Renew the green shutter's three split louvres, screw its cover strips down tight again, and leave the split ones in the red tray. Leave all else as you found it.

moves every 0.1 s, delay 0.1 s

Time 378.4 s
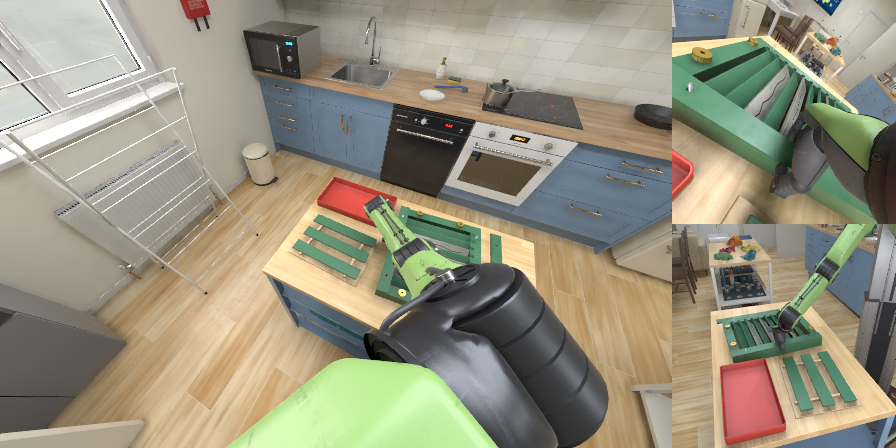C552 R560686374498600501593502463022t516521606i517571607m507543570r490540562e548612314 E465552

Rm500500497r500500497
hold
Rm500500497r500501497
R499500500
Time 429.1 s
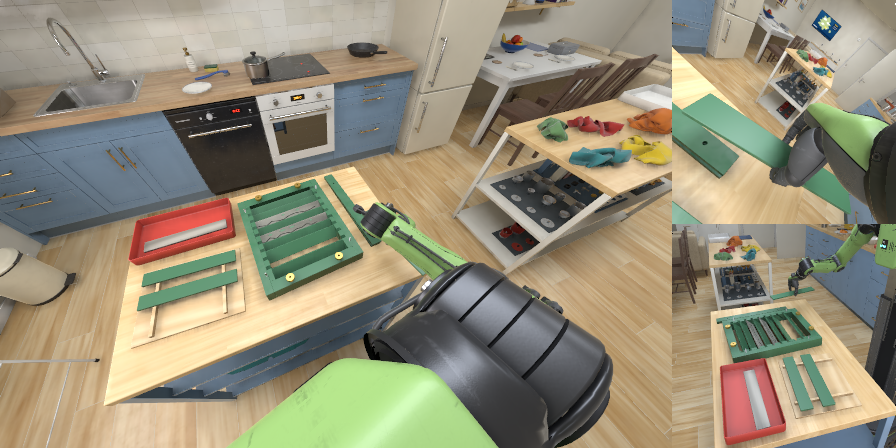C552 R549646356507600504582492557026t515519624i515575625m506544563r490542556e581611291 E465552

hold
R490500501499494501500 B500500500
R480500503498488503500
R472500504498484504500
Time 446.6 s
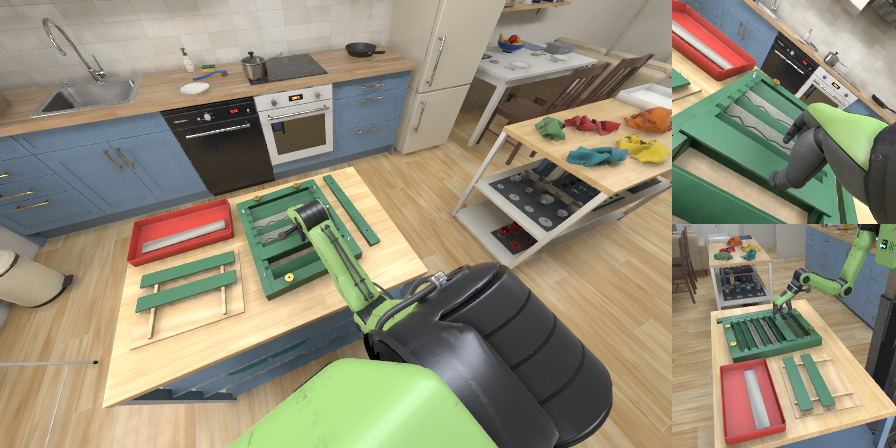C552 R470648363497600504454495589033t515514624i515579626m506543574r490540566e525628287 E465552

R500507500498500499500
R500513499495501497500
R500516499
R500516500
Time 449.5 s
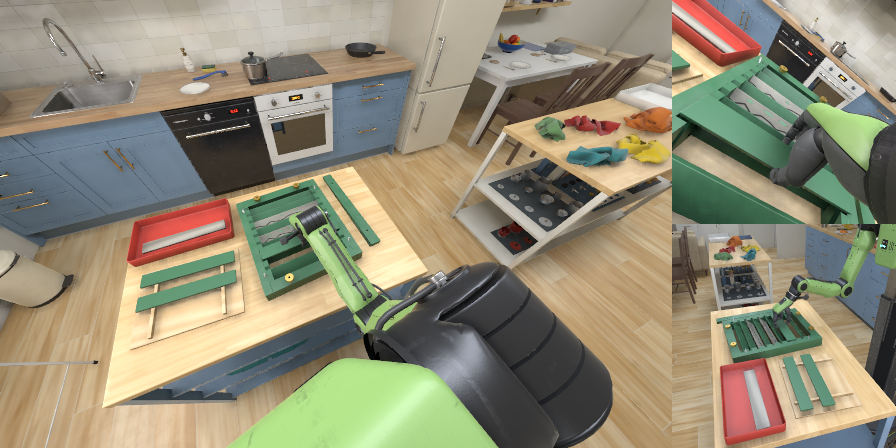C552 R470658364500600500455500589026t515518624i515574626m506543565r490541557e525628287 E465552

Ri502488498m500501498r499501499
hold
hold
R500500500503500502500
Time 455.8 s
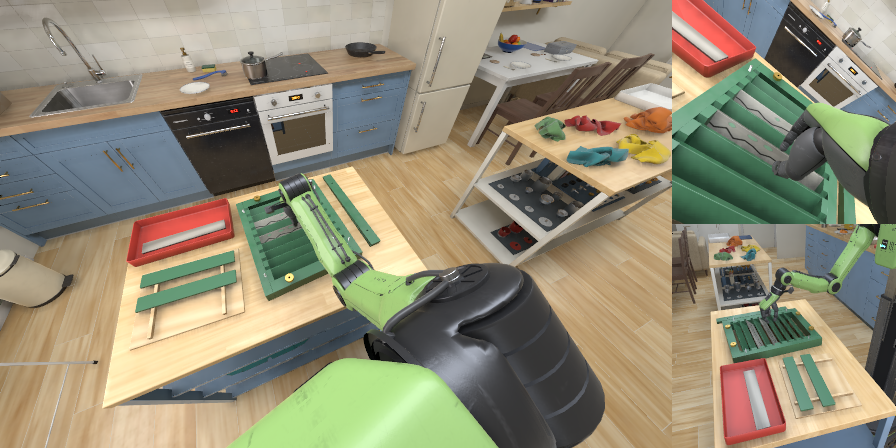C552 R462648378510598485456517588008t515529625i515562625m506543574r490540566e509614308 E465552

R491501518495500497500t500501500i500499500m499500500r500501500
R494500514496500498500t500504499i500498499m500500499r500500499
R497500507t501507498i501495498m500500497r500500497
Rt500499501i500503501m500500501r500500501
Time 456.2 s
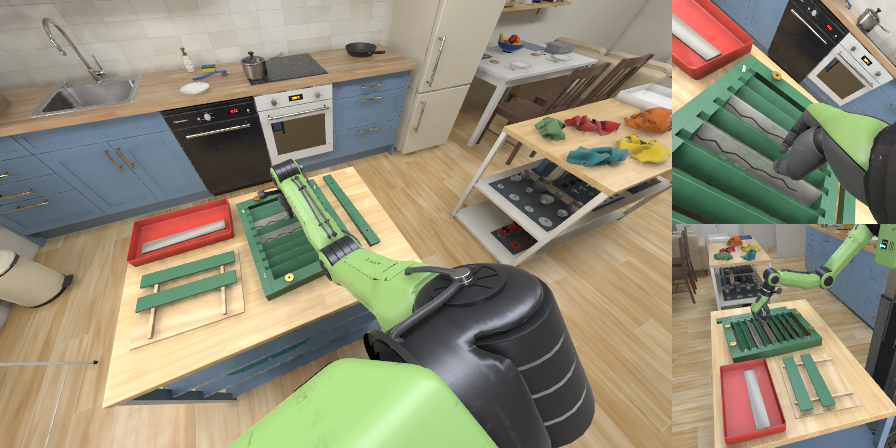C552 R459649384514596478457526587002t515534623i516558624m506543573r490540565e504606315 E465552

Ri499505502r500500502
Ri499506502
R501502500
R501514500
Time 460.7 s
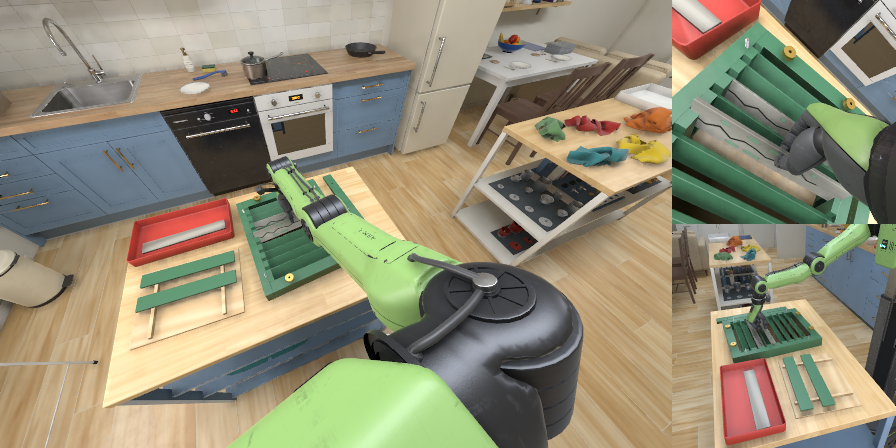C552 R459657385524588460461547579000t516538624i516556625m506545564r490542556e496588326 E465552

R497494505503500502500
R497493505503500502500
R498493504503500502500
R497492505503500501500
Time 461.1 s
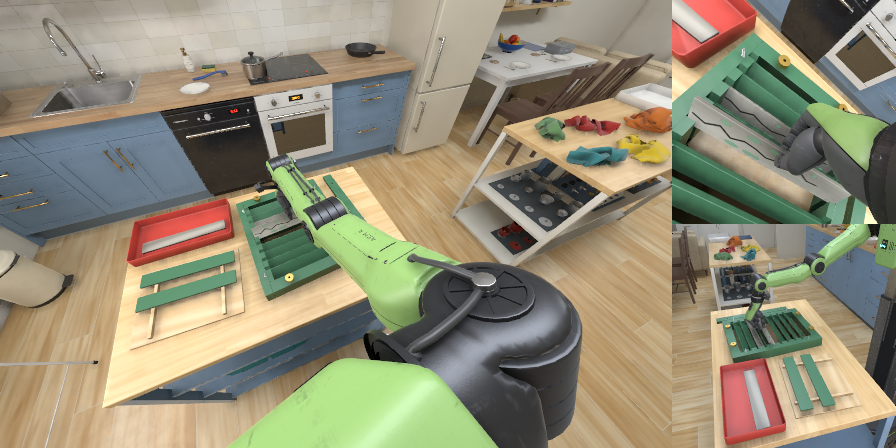C552 R457655387522590463460543581000t516538624i516556625m506545564r490542556e497589325 E465552

R498492505502500501500
R497490505
R498489504
R499488502
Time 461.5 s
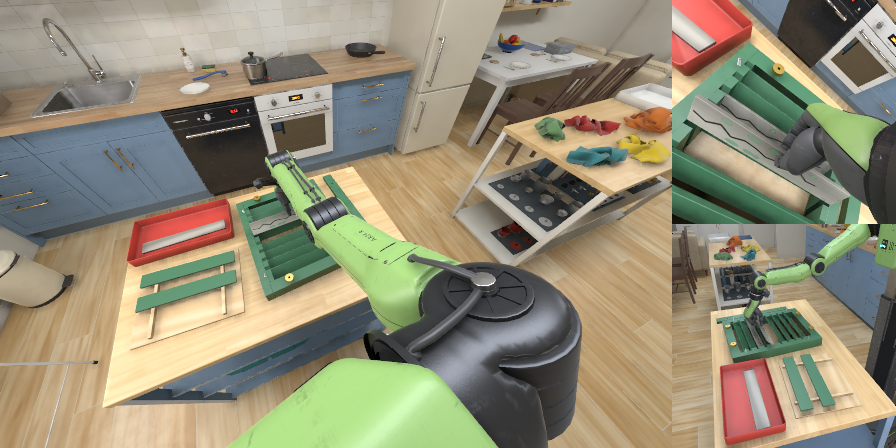C552 R456651389521591465460541582000t516538624i516556625m506545564r490542556e496588326 E465552

R500488500
R500486499
R500485499
R500490500
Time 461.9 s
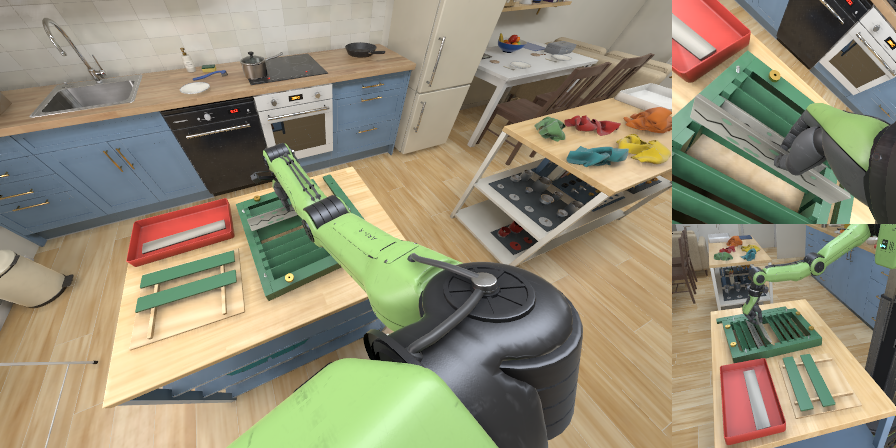C552 R456645390521591465460540582000t516538624i516556625m506545564r490542556e497589326 E465552

R500496500
hold
hold
R500493500
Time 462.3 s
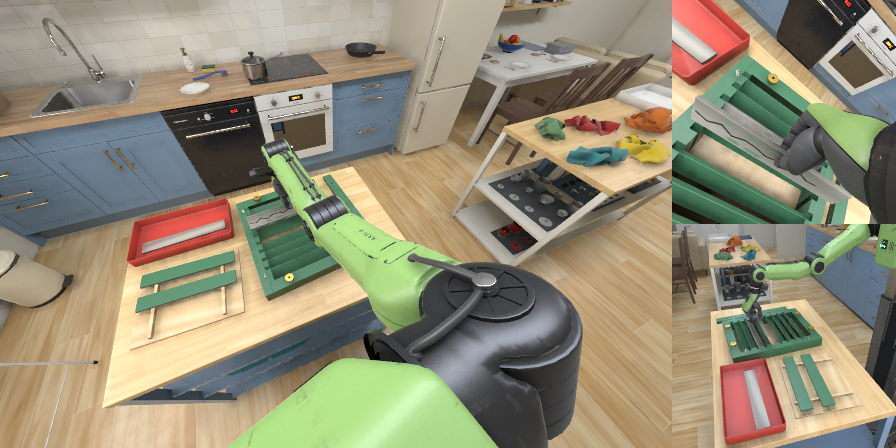C552 R456644390521591465460541582000t516538624i516556625m506545564r490542556e497588326 E465552

R500488500
R500490500500501500500
hold
hold
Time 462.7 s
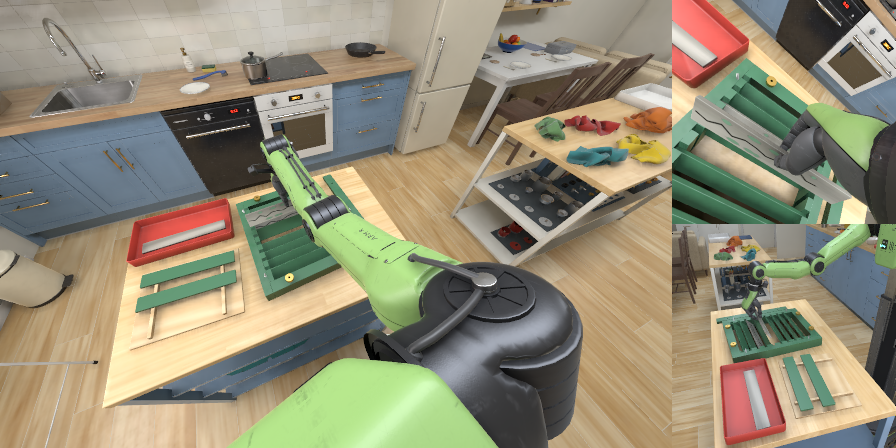C552 R456640390521591465460541582000t516538624i516556625m506545564r490542556e497588326 E465552

hold
B500500501
R500499499 B500500506
B500500514
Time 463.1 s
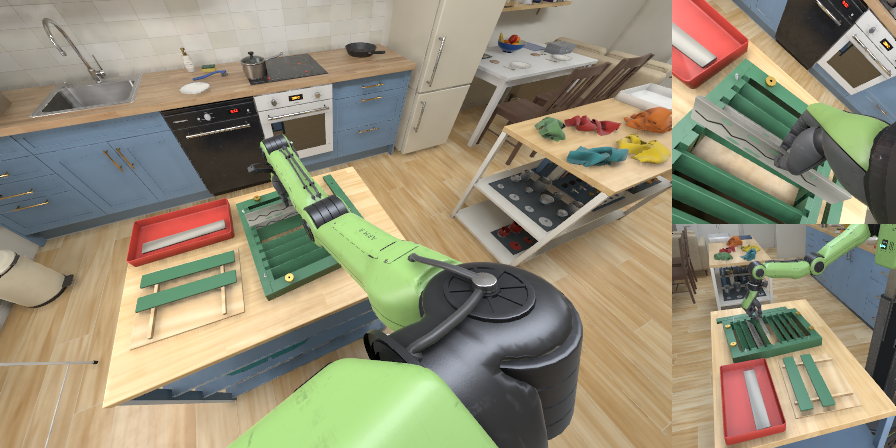C552 R456640390521591465460541582000t516538624i516556625m506545564r490542556e496588326 E465552

B500500523
R498500500 B500500530
B500500537
B500500543
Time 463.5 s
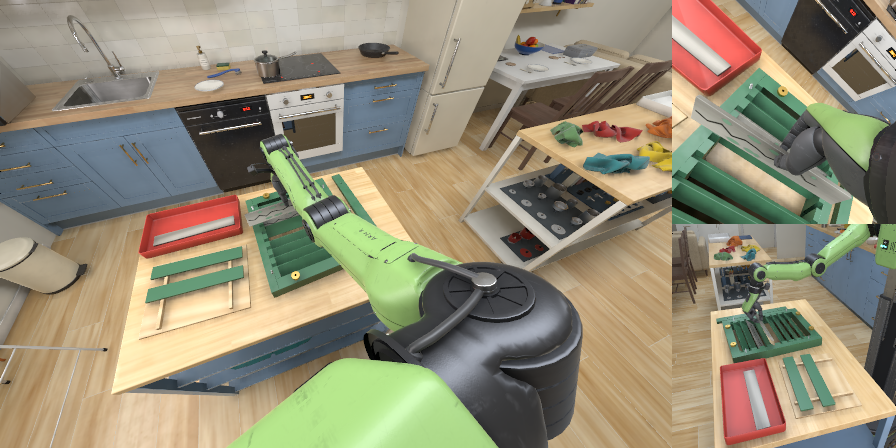C552 R456640390521591465460541582000t516538624i516556625m506545564r490542556e495588326 E465552

R500500499500499500500 B500500550
R499500499 B500500556
B500500562
R499499500 B500500567
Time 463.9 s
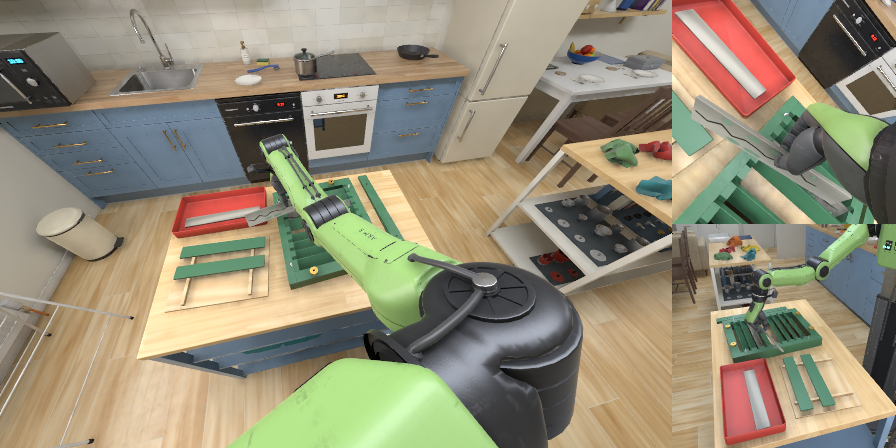C552 R456640389521591465460541582000t516538624i516556625m506545564r490542556e494588326 E465552

B500500571
B500500576
B500500579
R499500499 B500500583
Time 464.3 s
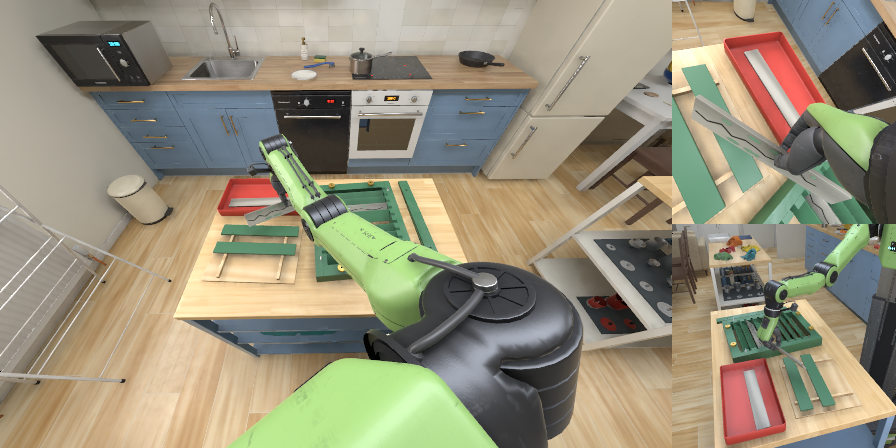C552 R456640390521591465460541582000t516538624i516556625m506545564r490542556e493588325 E465552

B500500585
B500500586
B500500588
B500500588
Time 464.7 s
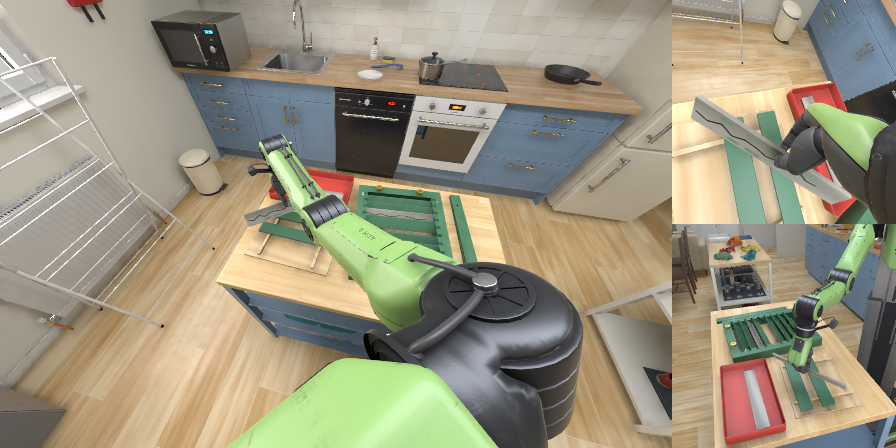C552 R456640389521591465460541582000t516538624i516556625m506545564r490542556e493588325 E465552

B500500588
B500500586
B500500586
B500500583
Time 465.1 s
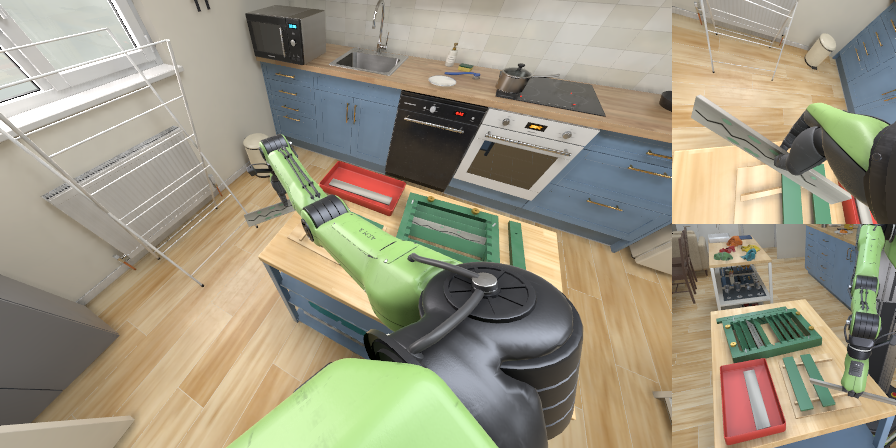C552 R456640389521591465460541582000t516538624i516556625m506545564r490542556e493588325 E465552

B500500580
B500500576
B500500572
R500499500 B500500567
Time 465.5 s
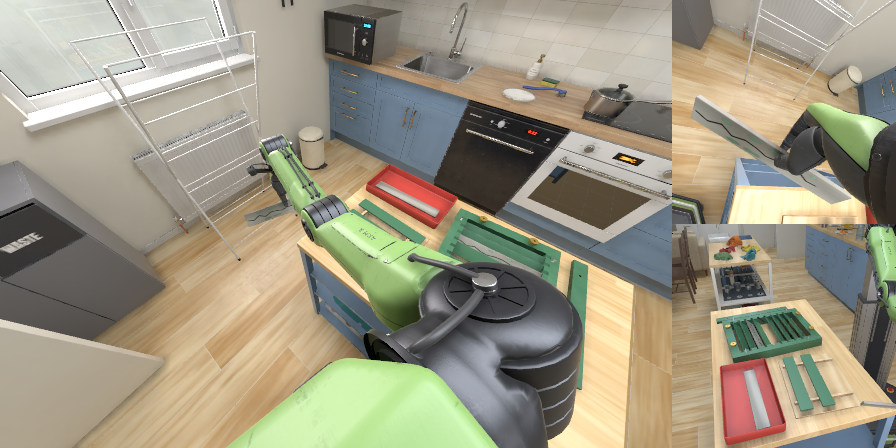C552 R456640389521591465460541582000t516538624i516556625m506545564r490542556e494588326 E465552

B500500561
B500500556
R501500500 B500500549
B500500543
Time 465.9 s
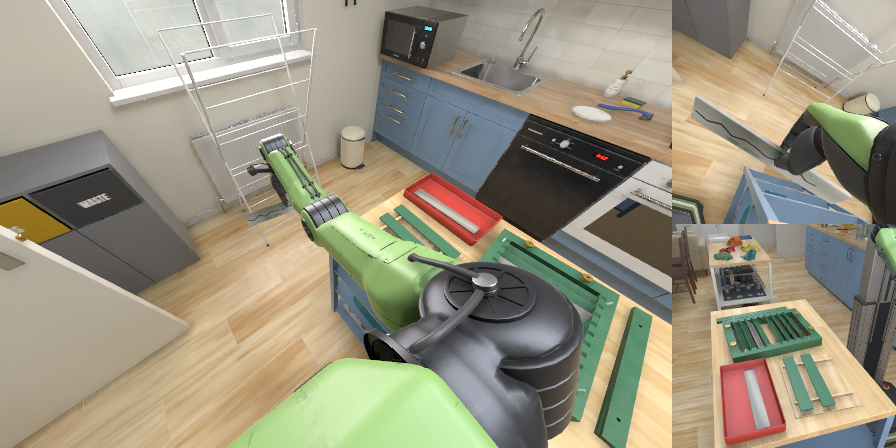C552 R456640390521591465460541582000t516538624i516556625m506545564r490542556e495588326 E465552

B500500536
B500500529
B500500522
B500500514
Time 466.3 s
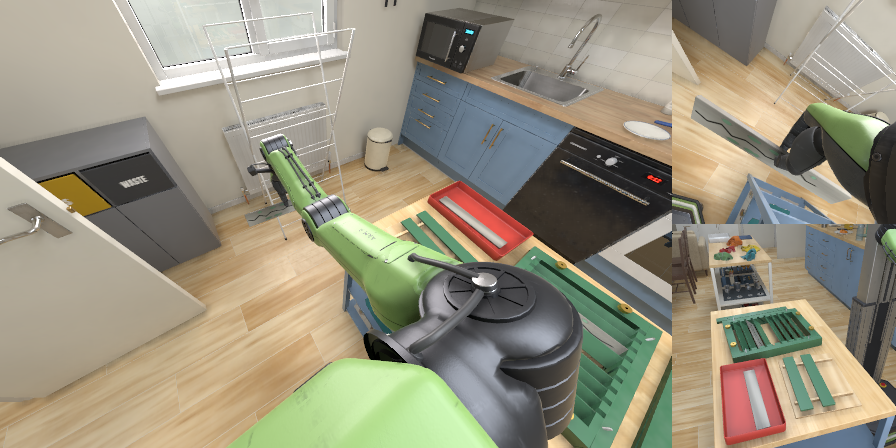C552 R456640390521591465460541582000t516538624i516556625m506545564r490542556e496588326 E465552

R501499500500501500500 B500500507
hold
R501500500
hold
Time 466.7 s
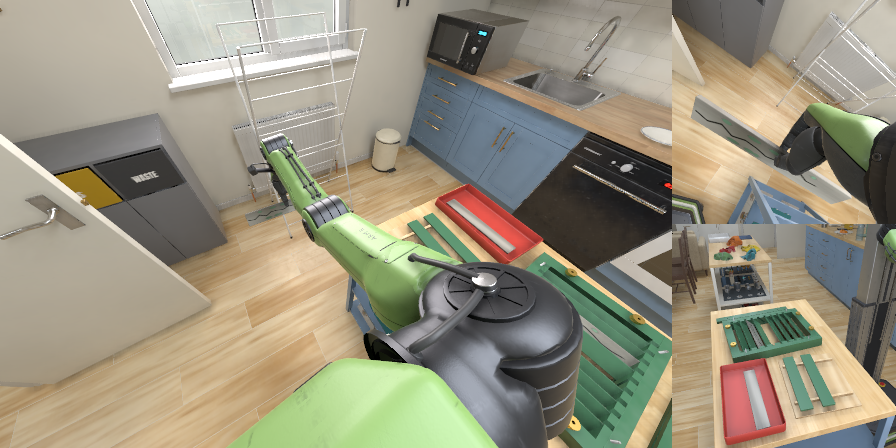C552 R456640390521591465460541582000t516538624i516556625m506545564r490542556e497588326 E465552

hold
hold
R510500501501502500500
R522500503503505499500
R536500504504508499500
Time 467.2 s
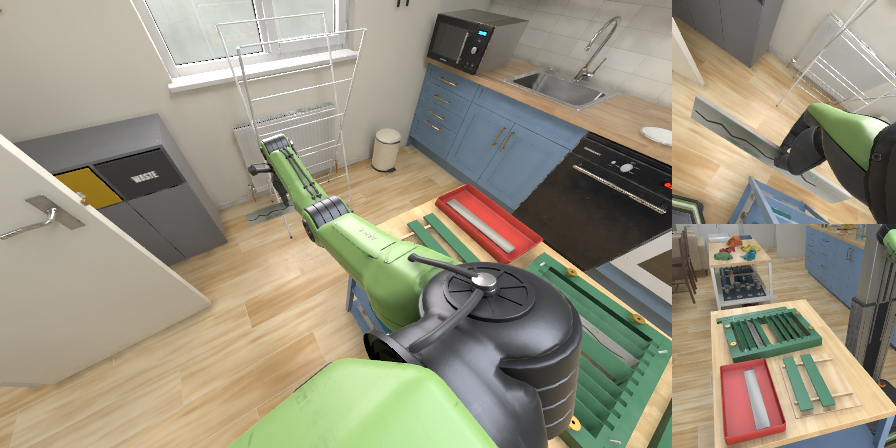C552 R459641390520592465462540583000t516538624i516556625m506545564r490542556e500592325 E465552

R545499504505510498500
R552499501507511497500
R554498499508511497500
R555498498509511496500
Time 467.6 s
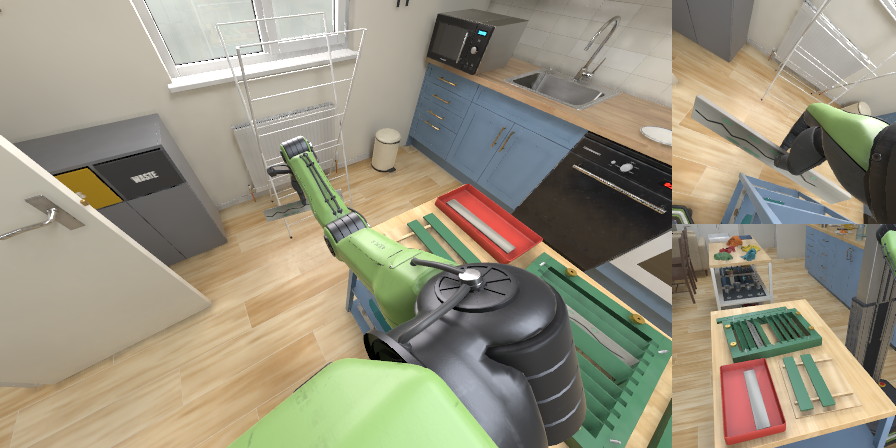C552 R478640391518594471476533591000t516538624i516556625m506545564r490542556e514604321 E465552

R556498497509511496500
R556499496509511496500
R555499497510512496500
R555499497510512496500
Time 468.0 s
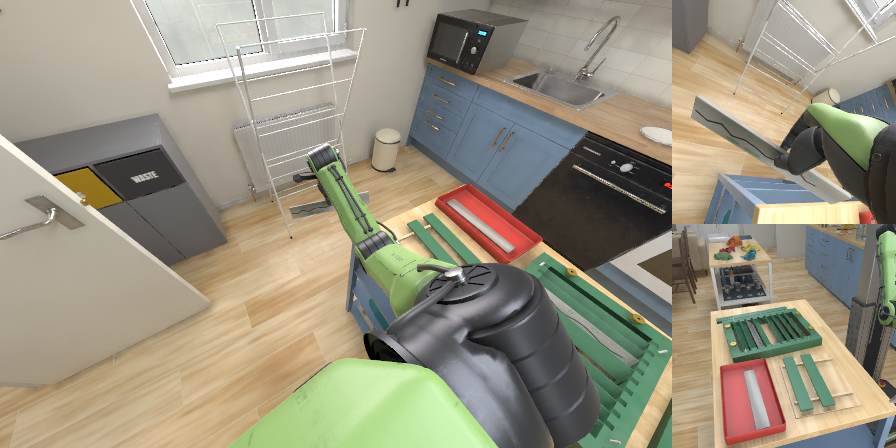C552 R501640391520596481493520598000t516538624i516556625m506545564r490542556e533612316 E465552

R555499497510511495500
R555499497511511495500
R555499498511512496500
R554499498511512496500
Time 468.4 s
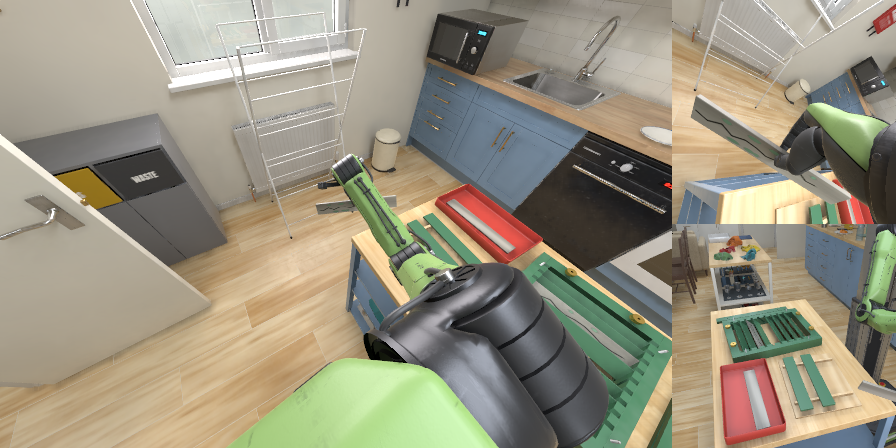C552 R523640390523597493510504599000t516538624i516556625m506545564r490542556e554613311 E465552

R555499499510512495500
R555499499510512495500
R554499500510511496500
R554499500510511496500
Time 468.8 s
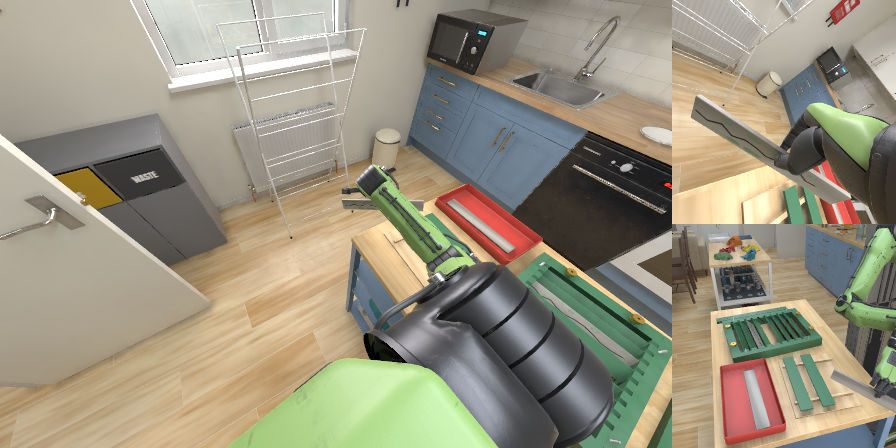C552 R546639390529596503527488595000t516538624i516556625m506545564r490542556e574607306 E465552

R554499500509511495500
R555499501509511495500
R554499502509511496500
R554499502509511496500
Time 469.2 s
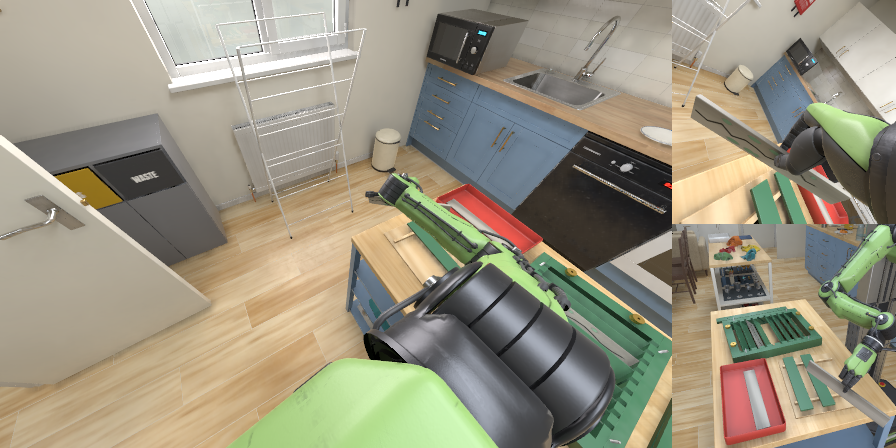C552 R569639391536593511540474588000t516538624i516556625m506545564r490542556e588596304 E465552

R554499501509511496500
R555499502508511496500
R554499502508511497500
R554499502508511498500
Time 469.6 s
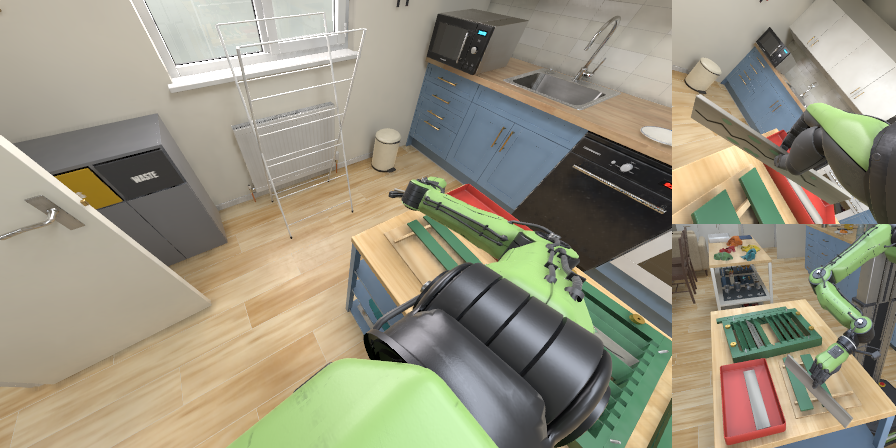C552 R592639392542589516552462576000t516538624i516556625m506545564r490542556e597585303 E465552

R554499502508510498500
R554499501508510498500
R554499500509509499500
R554498499509509500500
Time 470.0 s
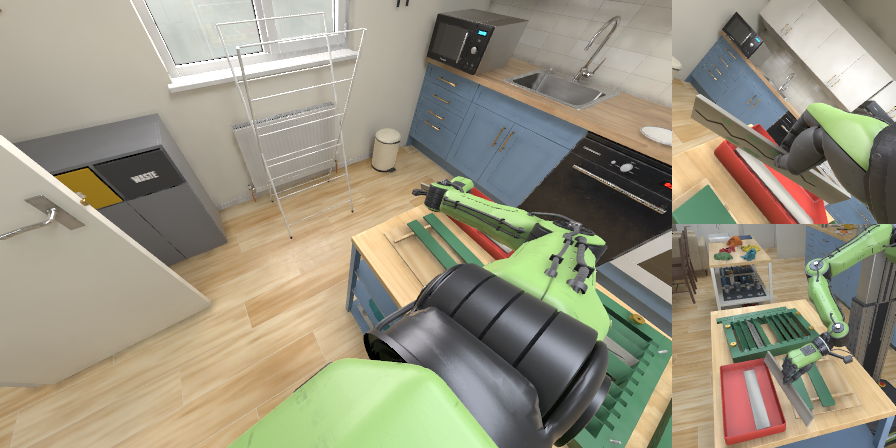C552 R615639393547586520561452563000t516538624i516556625m506545564r490542556e600579303 E465552

R554498498509509500500
R553498497508509501500
R551497495508508501500
R542497494507507501500
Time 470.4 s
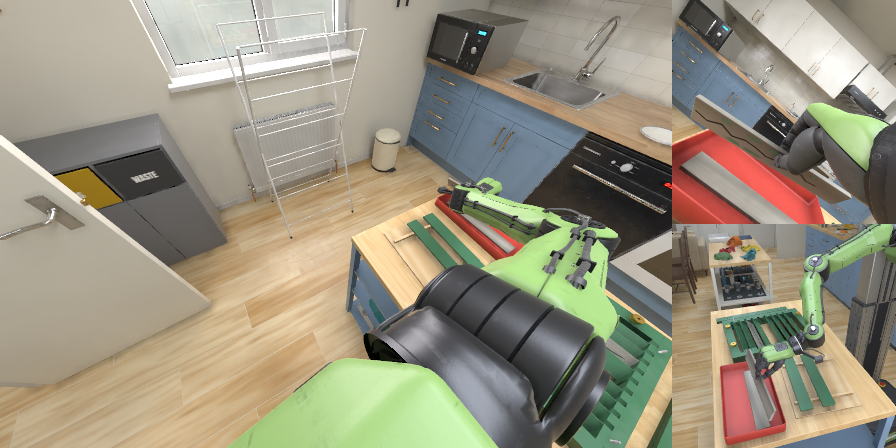C552 R637639393549584524569446548000t516538624i516556625m506545564r490542556e601577303 E465552

R531497494506505501500
R516498496
R506498498
hold
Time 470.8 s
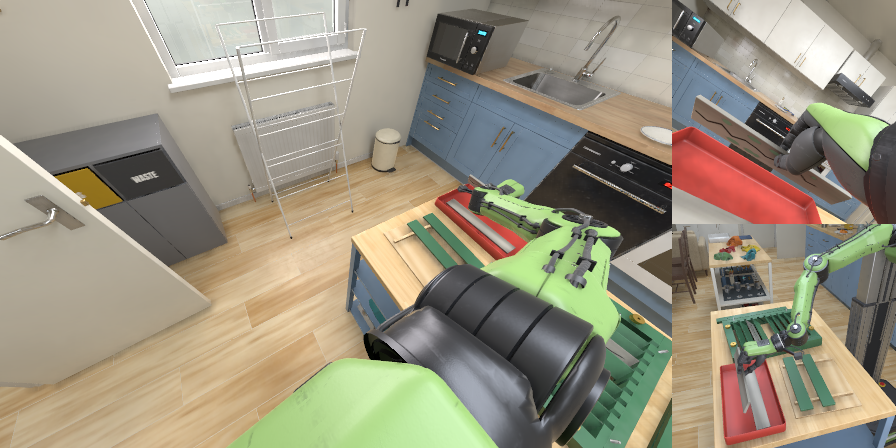C552 R649638391549583527572444540000t516538624i516556625m506545564r490542556e601576303 E465552

hold
hold
hold
R499499500
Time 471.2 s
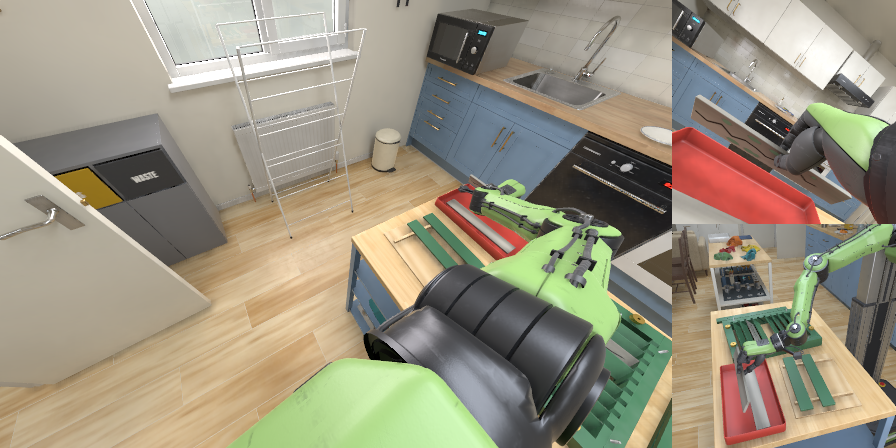C552 R649638391549583527572444540000t516538624i516556625m506545564r490542556e601576303 E465552

R498499500
hold
hold
hold
R500502500
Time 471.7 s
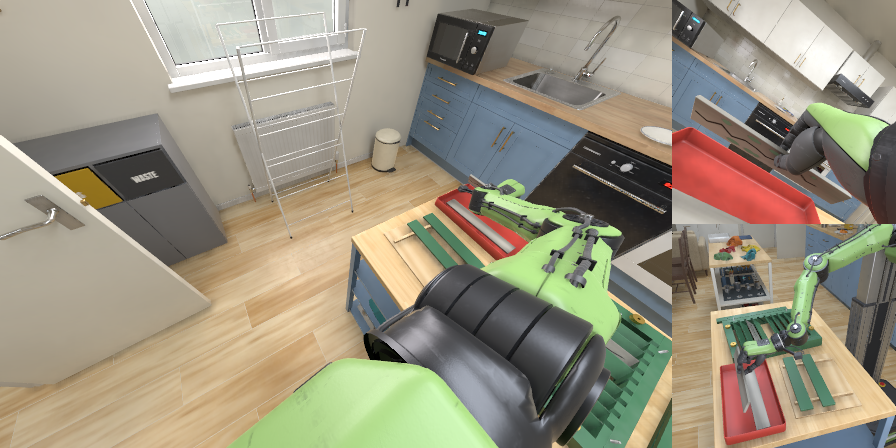C552 R648638391549583527572444540000t516538624i516556625m506545564r490542556e601576303 E465552

R500508500e500509500
R499516500e500516500
R500520500e500520500
R500515501e500516500
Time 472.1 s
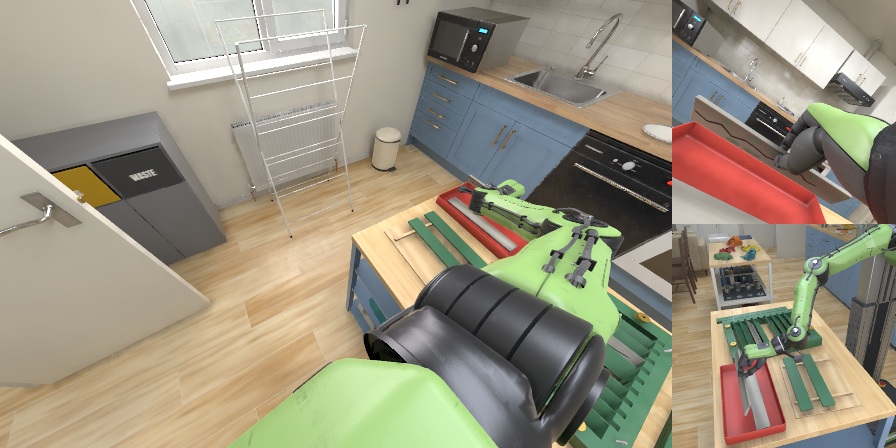C552 R648638391549583527572444541000t516538624i516556625m506545564r490542556e601576303 E465552

R500507500
hold
hold
R503511498498502503500
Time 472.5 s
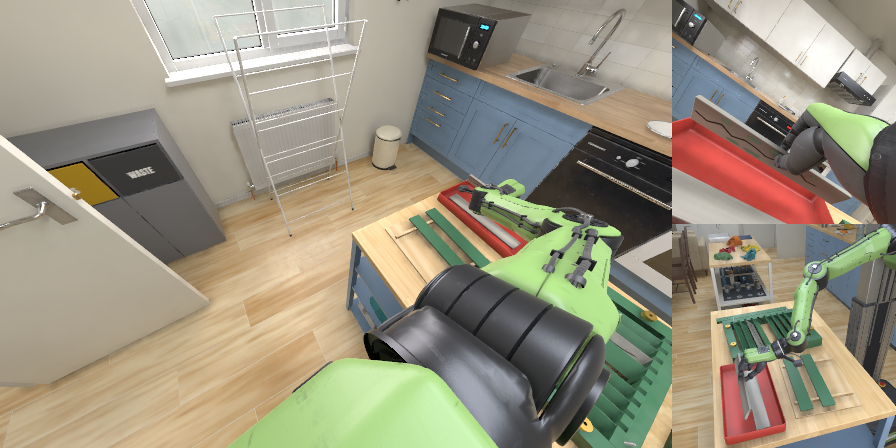C552 R648638391549583527572444541000t516538624i516556625m506545564r490542556e601576303 E465552

R506523498496504506500
R505528499496503507500
R503523501497501506500
R502518501498500505500
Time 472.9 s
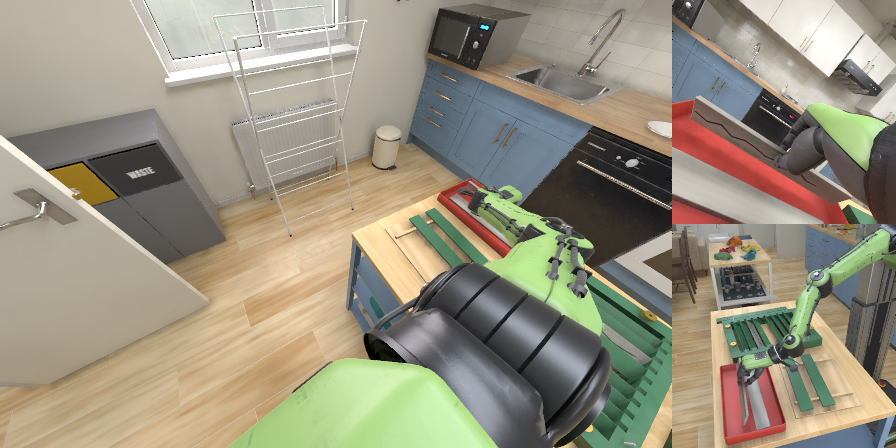C552 R650648391542588521578453541000t516538624i516556625m506545564r490542556e595585305 E465552

R501514500498499504500
R501509500
R500505500500500501500
R496502499
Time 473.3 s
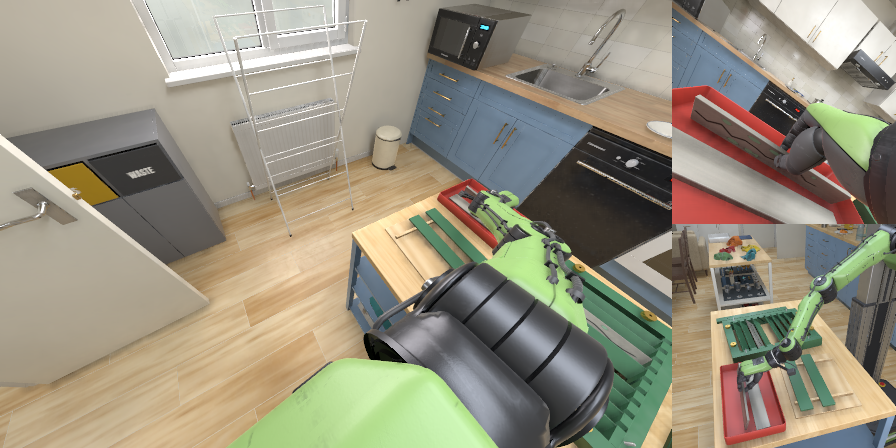C552 R651653391538590519580457542000t516538624i516556625m506545564r490542556e592588307 E465552

R493501496t500508497i501493497m500500499r500501499
R495500496500500499500t500503499i500497499r500501500
R498499498t500499500i500501500m500500501r500499500
Rt500498500i500502500m500500501r500499501
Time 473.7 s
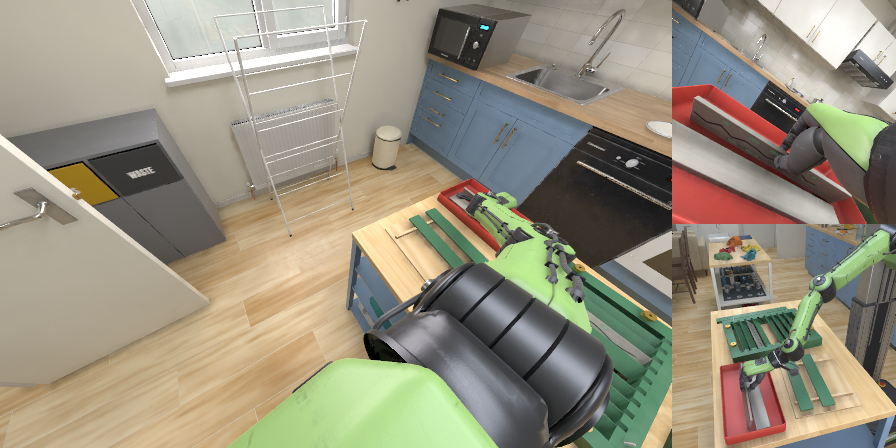C552 R649653390539590519580457542000t515536624i516557625m506545563r490543556e594588305 E465552

Rt501497500i500504500
Rt500496500i499504500
Rt500492500i499507500m500500502r500499504
Ri499506500m500499507r500499505
